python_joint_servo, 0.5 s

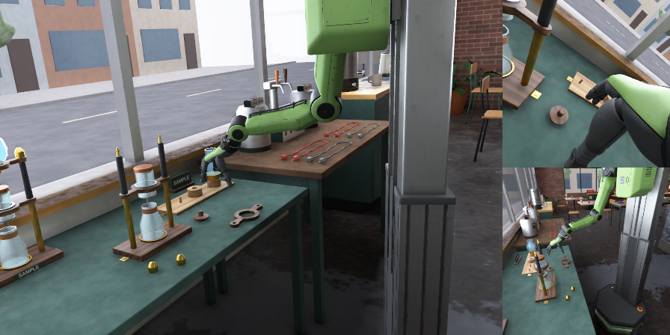R joints 0 20 81 -46 31, 479 -346 145, 3 -3 -100, 90 -43 4, 96, tips 15 -12 123, 24 106 124, 6 106 125, -10 40 66. Torso joints 884. Base. Camera 71 1012 595, 19 -94 -28, -98 -18 -7
arm.servo_j([-0.005, 0.346, 1.414, -0.809, 0.548])
arm.gripper.move(0.096)
arm.move_thumb(0.015, -0.012, 0.123)
arm.move_index(0.024, 0.106, 0.124)
arm.move_middle(0.006, 0.106, 0.125)
arm.move_ring(-0.010, 0.040, 0.066)
torso.move(0.884)
base.move(0.000, 0.000, 0.000)

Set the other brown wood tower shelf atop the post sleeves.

arm.servo_j([-0.138, 0.382, 1.259, -0.562, 0.642])
